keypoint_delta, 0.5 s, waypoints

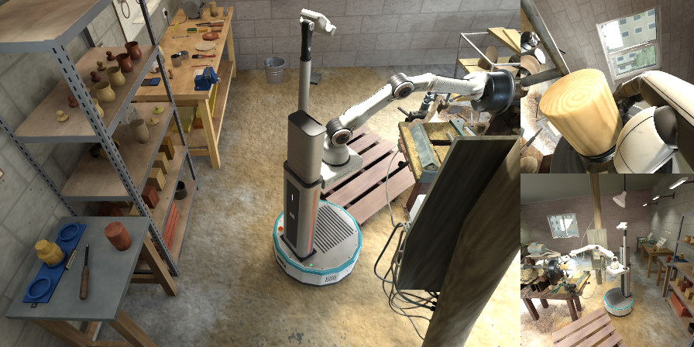R 1186 1068 1608, 66 71 25, 5 -37 93, 85, tips 19 14 176, 34 121 178, 9 121 178, -14 57 89, -29 56 81. Base. Camera 1387, -4 72 69, 100 5 0

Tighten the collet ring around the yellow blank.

R500521468504485593499438528t505530497i498483499m500485498r499501493l500502494 B500500500
